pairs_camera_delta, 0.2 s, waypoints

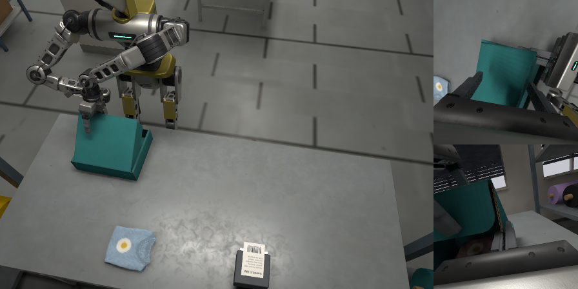R -579 -77 1330, -18 76 -62, -98 -16 9, 2. L -514 -91 1275, -19 74 64, 14 -62 77, 95. Base. Camera 1207, 0 -54 -84

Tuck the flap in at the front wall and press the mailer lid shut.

R: position x=+0 y=-1 z=+1 rotation rx=-0.2 ry=+0.1 rz=-0.3 grip=-2 | L: position x=+1 y=-9 z=+1 rotation rx=+2.7 ry=+0.3 rz=-0.2 grip=-1
